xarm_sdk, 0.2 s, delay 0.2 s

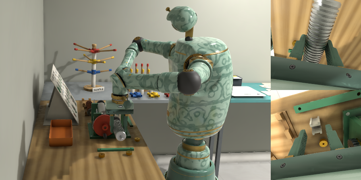R 385 -248 75, 0 0 -100, -10 100 0, 42. L 428 371 171, 1 0 -100, 100 10 0, 41. Base. Camera 503 1817 708, -9 -97 -25, -100 8 5
right.set_servo_cartesian([384.8, -248.1, 75.4, 179.8, 0.2, -174.3])
right.set_gripper_position(327)
left.set_servo_cartesian([428.3, 371.2, 170.5, 179.7, 0.3, 95.5])
left.set_gripper_position(321)
base.move(0.0, 0.0, 0.0)

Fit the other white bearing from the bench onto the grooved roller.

right.set_servo_cartesian([388.8, -248.1, 41.3, 179.8, 0.3, -174.3])
left.set_servo_cartesian([428.3, 370.9, 172.6, 179.7, 0.3, 95.5])
left.set_gripper_position(212)
